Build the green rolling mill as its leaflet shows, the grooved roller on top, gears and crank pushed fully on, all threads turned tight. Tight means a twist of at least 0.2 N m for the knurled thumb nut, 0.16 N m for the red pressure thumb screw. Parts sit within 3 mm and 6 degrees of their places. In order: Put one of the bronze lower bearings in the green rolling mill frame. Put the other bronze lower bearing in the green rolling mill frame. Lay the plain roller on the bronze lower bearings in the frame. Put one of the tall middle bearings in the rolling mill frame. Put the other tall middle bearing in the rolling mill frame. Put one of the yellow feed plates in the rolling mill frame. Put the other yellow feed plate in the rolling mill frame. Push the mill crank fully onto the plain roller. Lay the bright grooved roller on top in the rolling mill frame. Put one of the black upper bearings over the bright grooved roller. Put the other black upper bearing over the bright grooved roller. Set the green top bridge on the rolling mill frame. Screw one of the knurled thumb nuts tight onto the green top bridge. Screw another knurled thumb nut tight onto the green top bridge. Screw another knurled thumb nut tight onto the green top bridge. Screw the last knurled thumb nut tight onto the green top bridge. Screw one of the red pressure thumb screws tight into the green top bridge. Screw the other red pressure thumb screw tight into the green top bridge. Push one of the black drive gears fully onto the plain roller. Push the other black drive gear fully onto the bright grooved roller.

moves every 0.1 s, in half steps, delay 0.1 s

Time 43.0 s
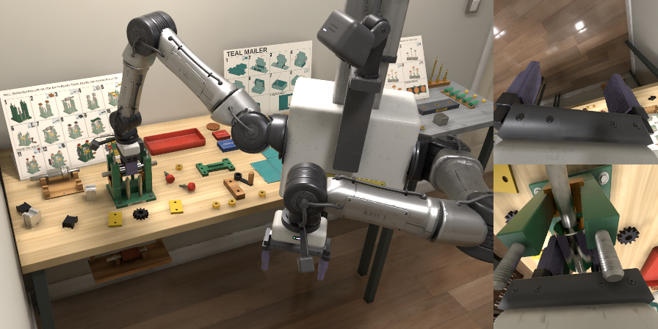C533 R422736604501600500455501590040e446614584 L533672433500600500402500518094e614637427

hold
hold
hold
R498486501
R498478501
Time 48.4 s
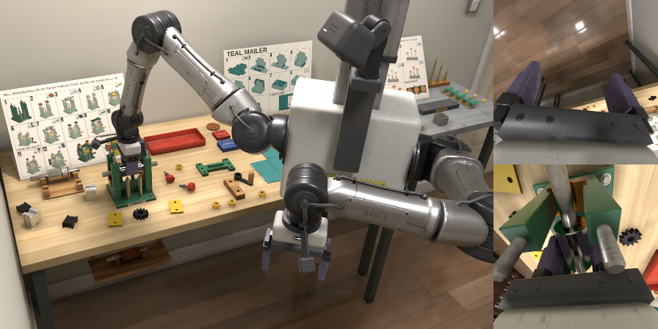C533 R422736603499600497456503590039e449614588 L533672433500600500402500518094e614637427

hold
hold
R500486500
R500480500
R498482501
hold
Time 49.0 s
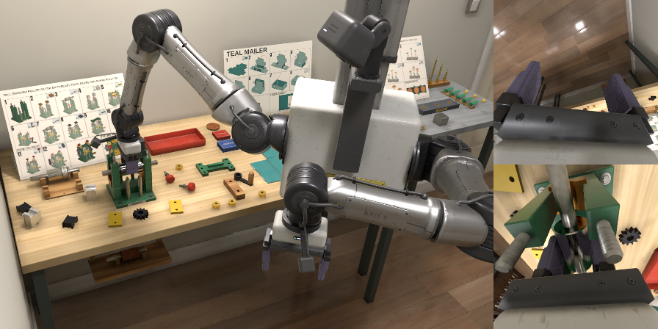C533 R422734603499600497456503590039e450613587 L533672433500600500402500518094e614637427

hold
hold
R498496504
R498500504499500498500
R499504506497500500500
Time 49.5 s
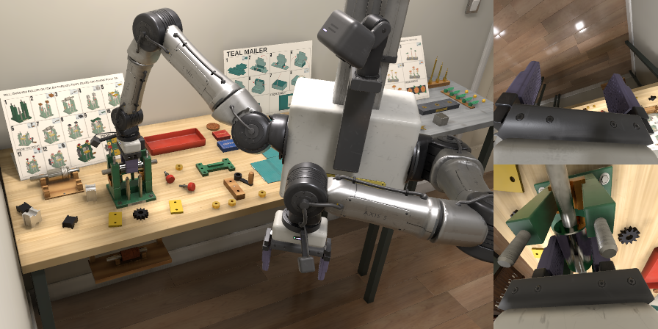C533 R422734604499600496456503590039e450613587 L533672433500600500402500518094e614637427

R498506504
R497506502
R497504500
R500494500
hold
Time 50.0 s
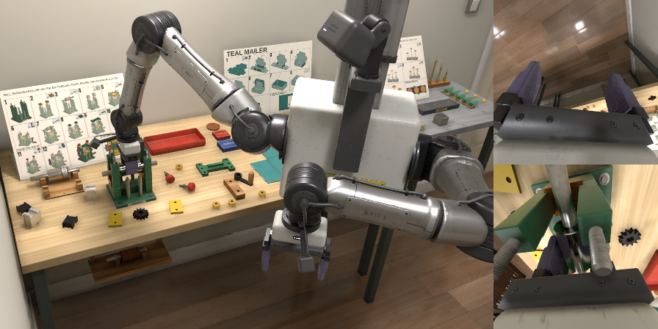C533 R422736604500600496456504590039e449615588 L533672433500600500402500518094e614637427

hold
hold
hold
R498494501
R498492501501498502500
R496486498505498504500
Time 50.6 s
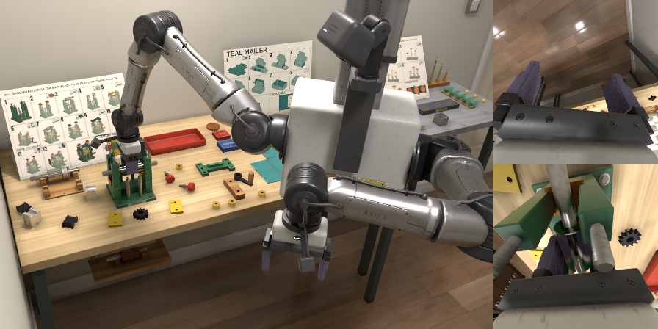C533 R422736604499600495455504589039e450614589 L533672433500600500402500518094e614637427

R495484496508500504500
R496488498505500504500
hold
hold
hold
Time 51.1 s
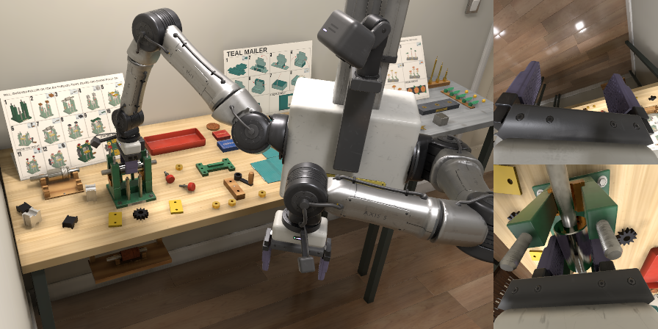C533 R422734604497600499455499589039e449613587 L533672433500600500402500518094e614637427

hold
R498498501
R500504503499500498500
R500506503
R498506501
R497506500
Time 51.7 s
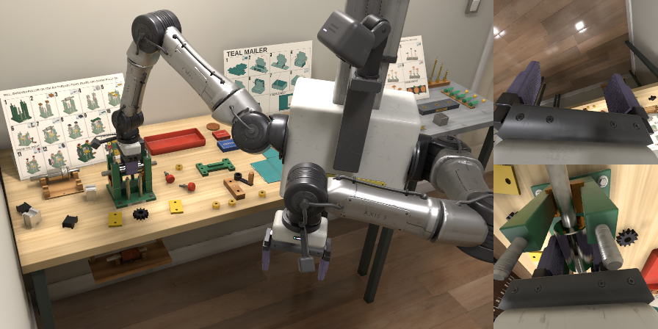C533 R422736604497600498455500589039e449614588 L533672433500600500402500518094e614637427

R499508498
R500508500
R500504503
R498504501
R498502501
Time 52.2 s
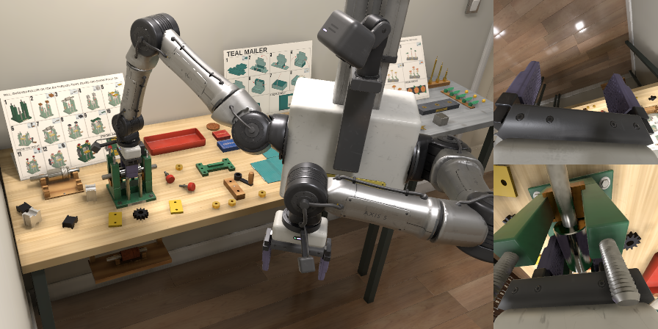C533 R422739604497600498455500589039e448617588 L533672433500600500402500518094e614637427

R498498501
hold
hold
R498498501500500500510
R498498501500500500508
hold
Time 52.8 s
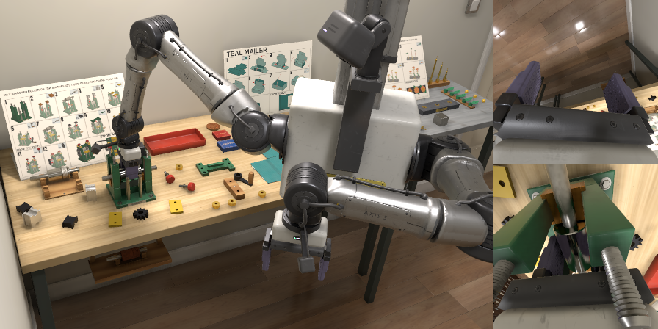C533 R422740604497600498455500589039e447618589 L533672433500600500402500518094e614637427

hold
R500492500500502500500
R500474500500508500500
R500448500500518500491
R500418500500538500500
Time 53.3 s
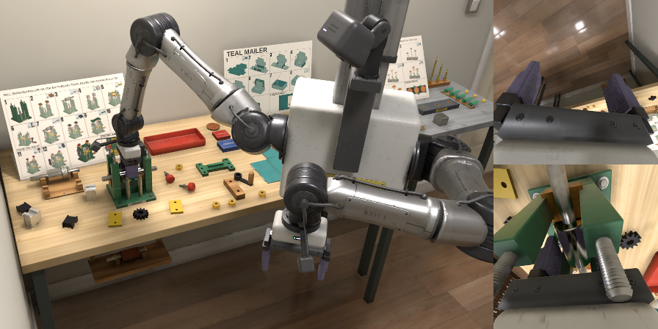C533 R421737604497600499458500591047e448615588 L533672433500600500402500518094e614637427

R496400498500558497500
R483394497500570497500
R464406492499576498500
R435432488499576498500
R411468483499574498500
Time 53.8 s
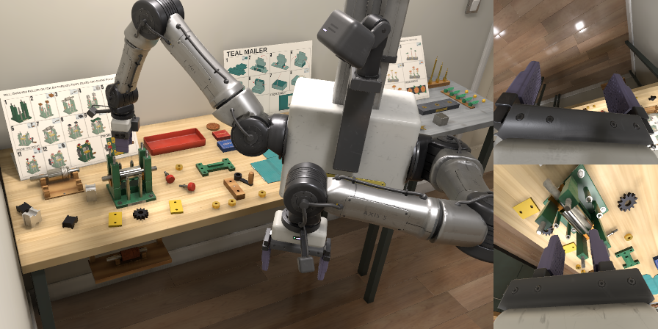C533 R418712603498600501510500599038e452598572 L533672433500600500402500518094e614637427

R401508480499574498500
R408544483499576498500
R429578487500574497500
R454600491500570500500
R474608494500568500500
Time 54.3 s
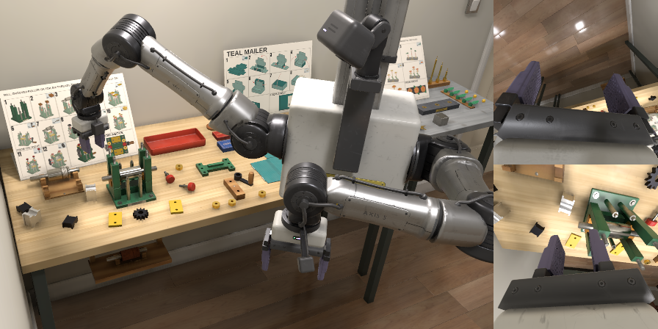C533 R394717599500600501572499569038e435613557 L533672433500600500402500518094e614637427

R489598498500560500500
R497572500501542502500
R498546501501526502500
R498520501500512500500
hold
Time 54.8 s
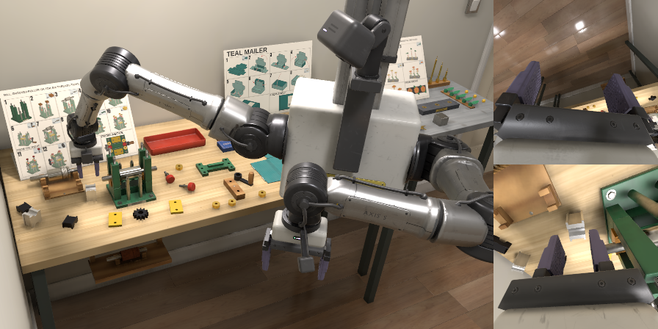C533 R391739598501600500596499529038e427632556 L533672433500600500402500518094e614637427

hold
hold
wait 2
R500500497
hold
hold
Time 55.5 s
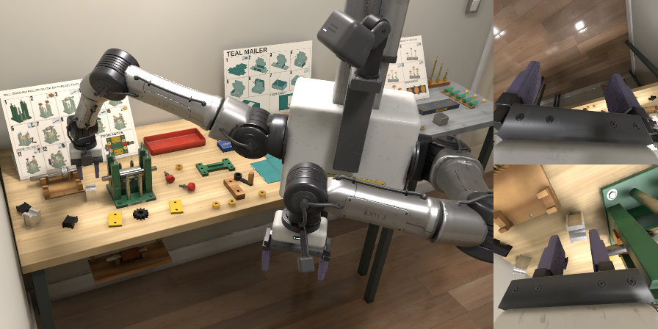C533 R391740598501600500596499527038e427633556 L533672433500600500402500518094e614637427

hold
R501516502
R500532503
R501542502
R501542502
R500536500
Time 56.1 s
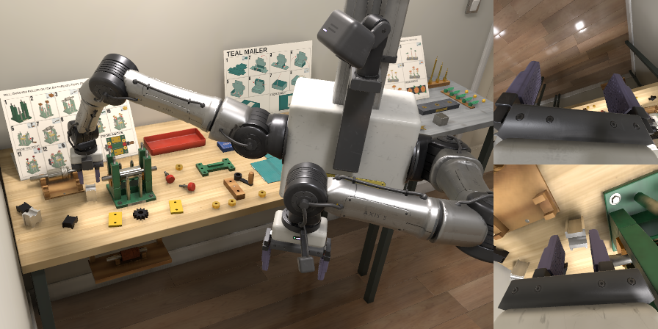C533 R391745598501600500596499527038e426637557 L533672433500600500402500518094e614637427

R500524500
R500512500
hold
hold
R500500500500500500482
hold
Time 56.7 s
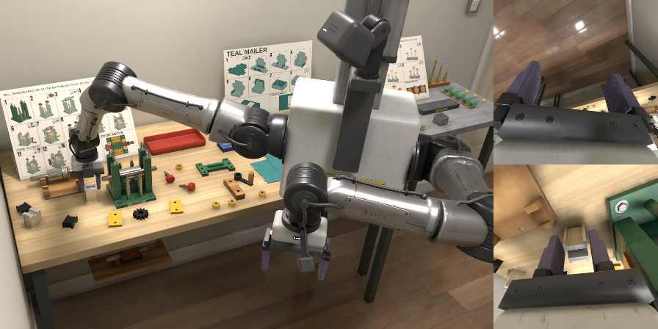C533 R391751598501600500596499527038e425642558 L533672433500600500402500518094e614637427

hold
hold
hold
hold
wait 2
R500480500
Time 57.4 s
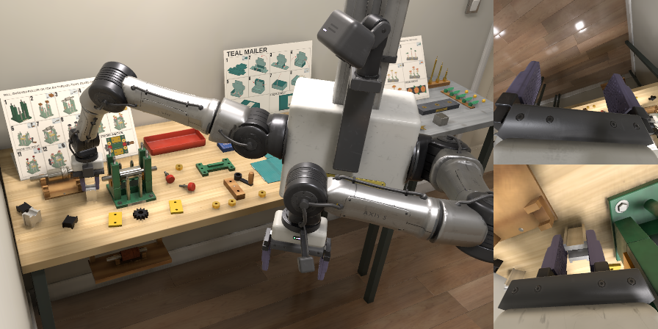C533 R391751598501600500596499527031e425642558 L533672433500600500402500518094e614637427

R500458500
R501434502
R506422501500498500500
R508416501
R511414502500496500500
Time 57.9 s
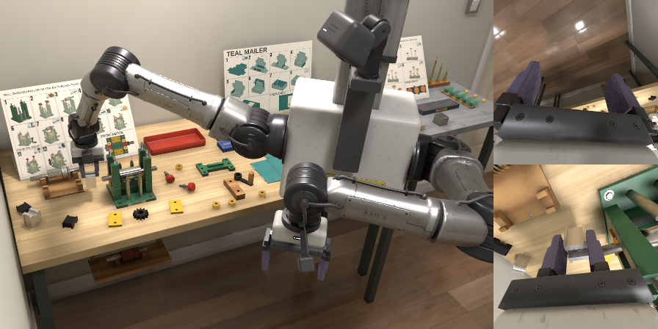C533 R392736598500600501596500528031e427631557 L533672433500600500402500518094e614637427

R518408501499494498500
R527402503499492498500
R536400506500490500500e536424479
R542406507500488500500
R546432506499486498500
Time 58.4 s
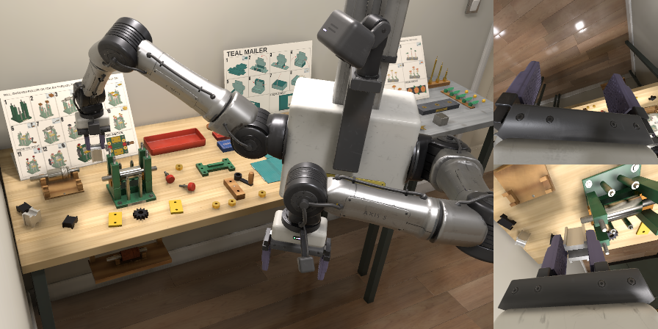C533 R399710599500600501594500535031e435611552 L533672433500600500402500518094e614637427

R544464505499486498500
R538504505500490500500
R528534504500492500500
R517544503
R506538501
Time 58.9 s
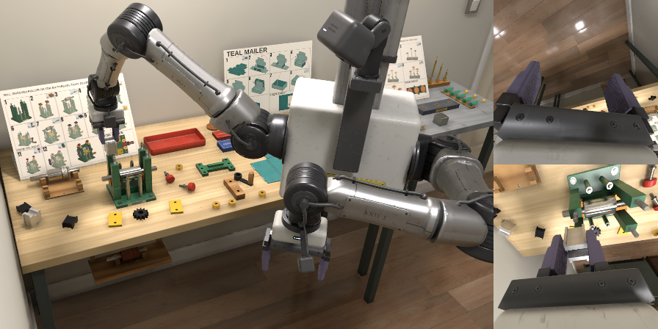C533 R409708601501600500590499545031e441603553 L533672433500600500402500518094e614637427

R500522500
hold
hold
hold
R500502500
R498506501
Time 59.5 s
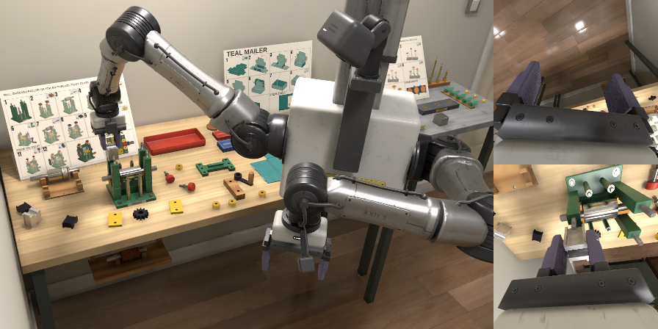C533 R409712601501600500590499544031e440605555 L533672433500600500402500518094e614637427

R498510501
R498510501
R500510500
R500510500
R500512500
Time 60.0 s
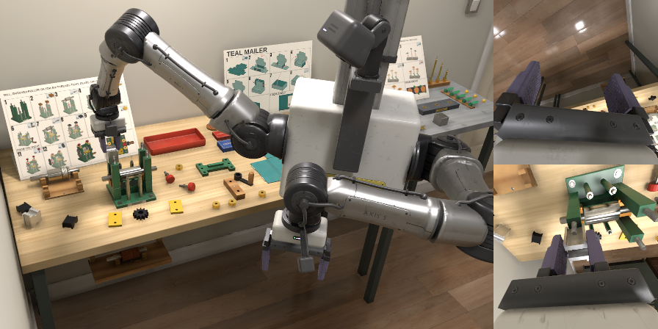C533 R409715601501600500590499544031e439607556 L533672433500600500402500518094e614637427

R500512500
R500510500
R500510500
R500510500
R500510500
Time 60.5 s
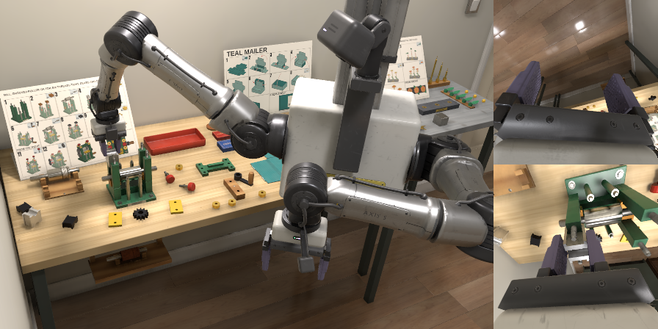C533 R409718601501600500590499544031e438609558 L533672433500600500402500518094e614637427

R500510500
R498510501
R498510501
R500510500
R500510500
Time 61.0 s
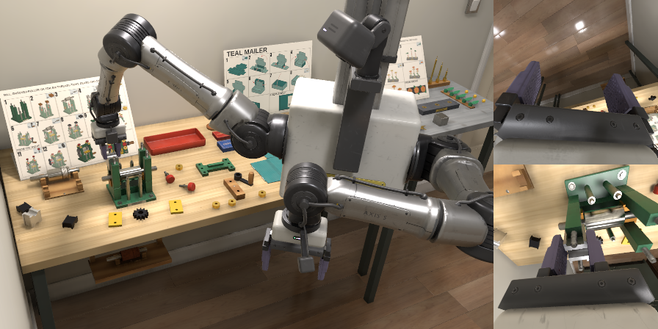C533 R409721601501600500590499544031e437611559 L533672433500600500402500518094e614637427

R500512500
R500512500
R500510500
R500510500
R500510500
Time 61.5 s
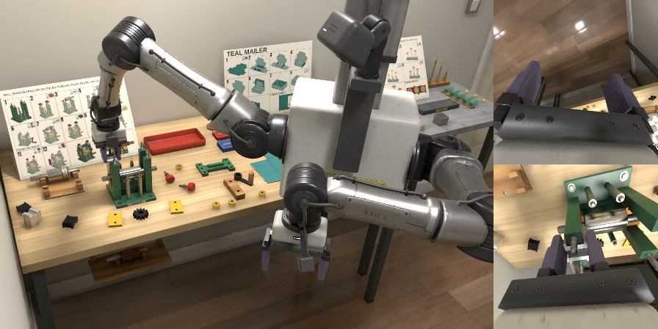C533 R409724601501600500590499544031e436613560 L533672433500600500402500518094e614637427

R500510500
R498510501
R498510501
R500510500
R500510500
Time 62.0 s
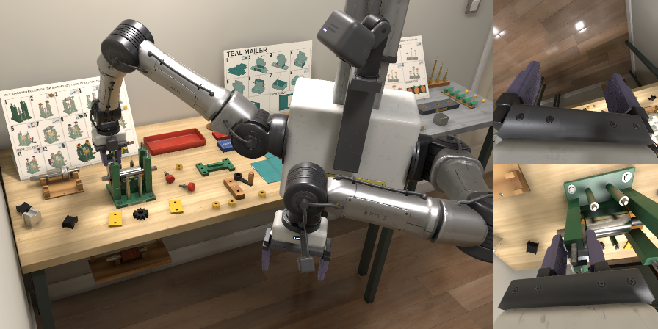C533 R409728601501600500590499545031e435615561 L533672433500600500402500518094e614637427

R500512500
R500512500
R498510501
R498506501
hold
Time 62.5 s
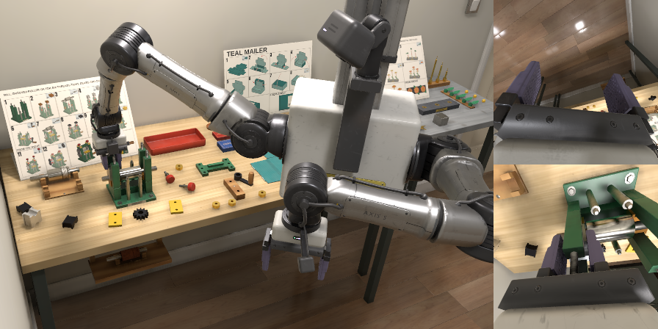C533 R409731601501600500590499545031e434617562 L533672433500600500402500518094e614637427

hold
R500500500500500500510
R500500500500500500507
hold
hold
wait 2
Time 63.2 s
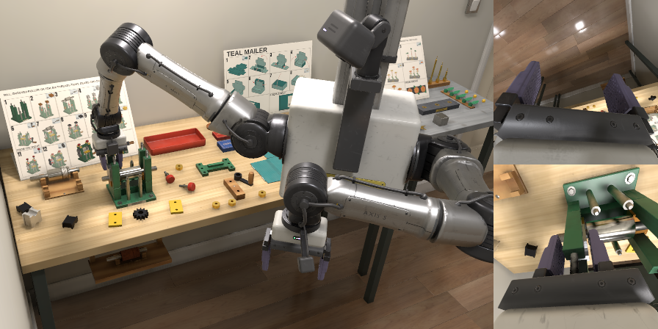C533 R409731601501600500590499545038e434618562 L533672433500600500402500518094e614637427

hold
R500484500
R500462500500500500511
R498438501500502500500
R499422498499508498500
R492428493499516498500
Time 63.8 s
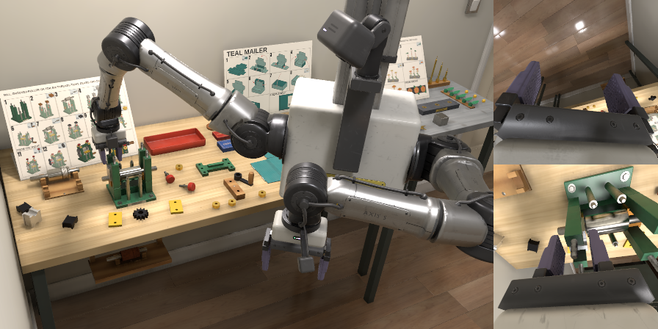C533 R409723601501600500590499544038e436612559 L533672433500600500402500518094e614637427

R482450486497522500500
R460482469494528499500
R437512452493534498500
R422536441493538498500
R414548436494538499500
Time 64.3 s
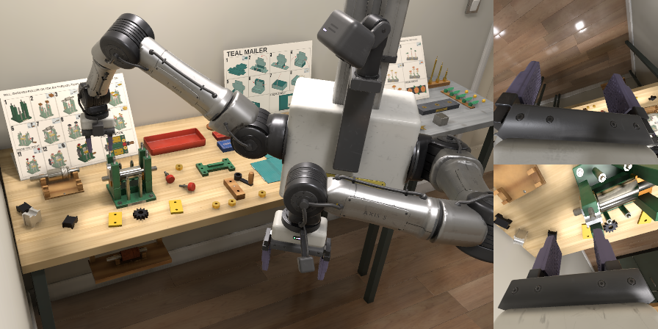C533 R400713594502600497597499523049e436610550 L533672433500600500402500518094e614637427

R413552435496536501500
R412552433494536502500
R412552433494538502500
R410554434494538502500
R413552435494536502500
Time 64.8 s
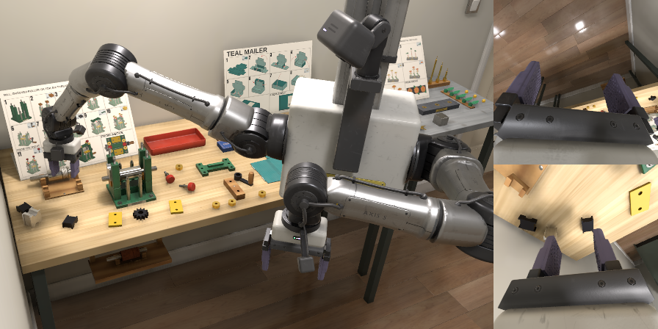C533 R377727577500600491599499487049e427627545 L533672433500600500402500518094e614637427

R416548440495534504500
R432540451495528504500
R452528465498520504500
R471514481500510503500
R487504492
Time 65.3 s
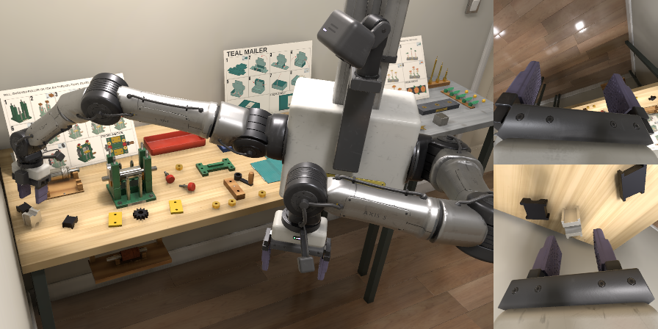C533 R358738562496599487592499460049e423645545 L533672433500600500402500518094e614637427

hold
hold
R499516498
R499532496
R499542496
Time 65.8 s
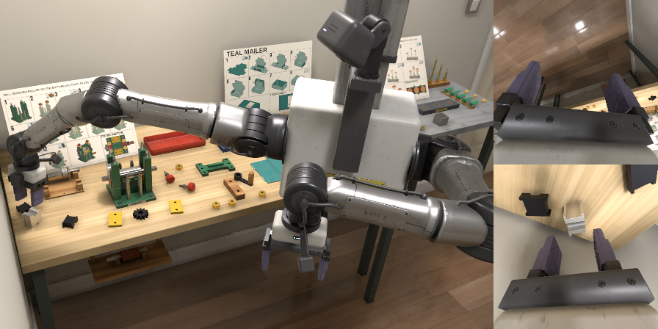C533 R356740561495599487591499459049e422648546 L533672433500600500402500518094e614637427

R498540497
R498534497
R499526496
hold
hold
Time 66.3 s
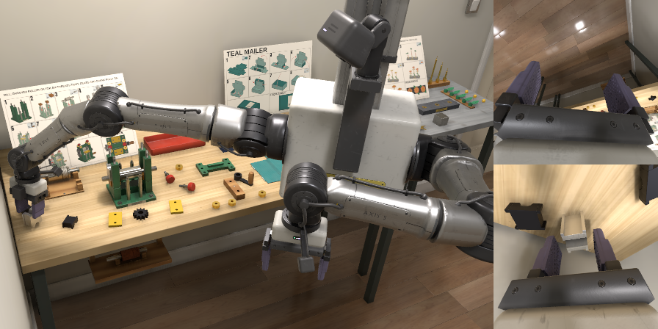C533 R356750560495599487591499459049e422656550 L533672433500600500402500518094e614637427

hold
R500500500500502500471
hold
R500500500500500500500
hold
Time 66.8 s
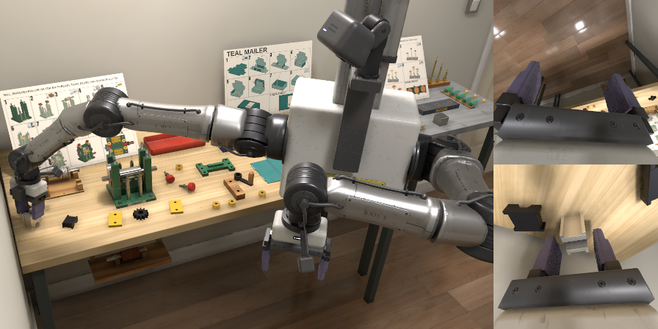C533 R356750560495599487591499458045e422656550 L533672433500600500402500518094e614637427

hold
hold
hold
hold
R504478502500502500500
R509456506500508500500
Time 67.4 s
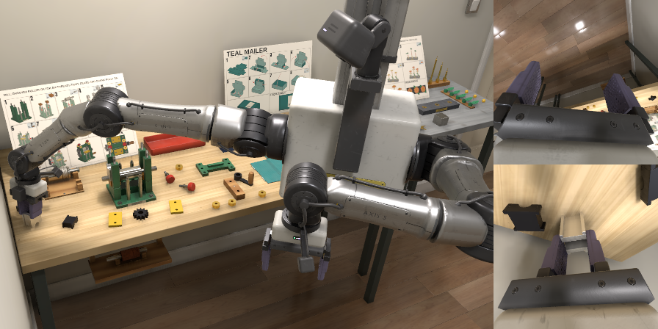C533 R356750560495599487591499458031e422656550 L533672433500600500402500518094e614637427

R523438515500522500500
R544432530500538500500
R563428543500554500500
R577426551499566498500e522408462
R583428556499570498500
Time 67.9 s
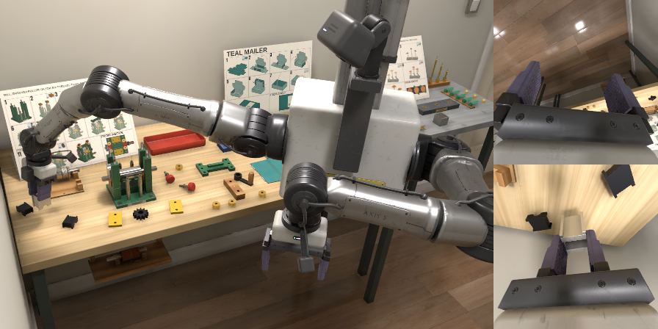C533 R365735566491599489576500435031e424636542 L533672433500600500402500518094e614637427

R586430556502572499500
R587432558500572497500
R587430558499572498500
R587432555499572498500
R588434557500574497500
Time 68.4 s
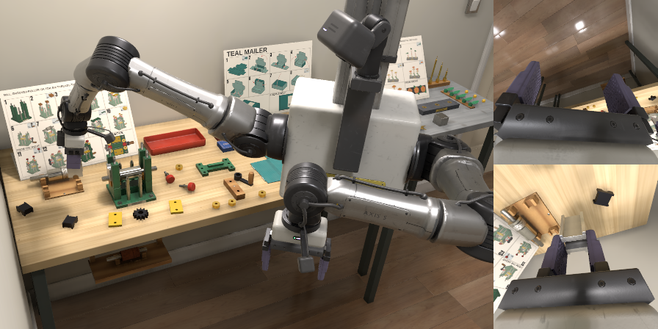C533 R388715582486599496519499402031e432615535 L533672433500600500402500518094e614637427

R592442559500578497500
R596452561500580500500
R602468565500584500500
R603484566500584497500
R594502561500576497500
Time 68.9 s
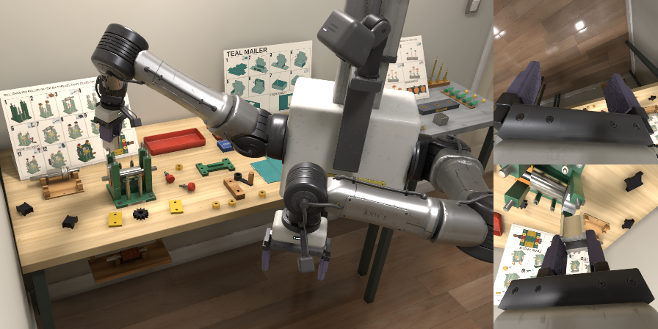C533 R413701598487599506448499415031e437608531 L533672433500600500402500518094e614637427

R580516553499566498500e479534523
R559530536500548500500
R538538525502532499500
R518544511500516500500
R505542504
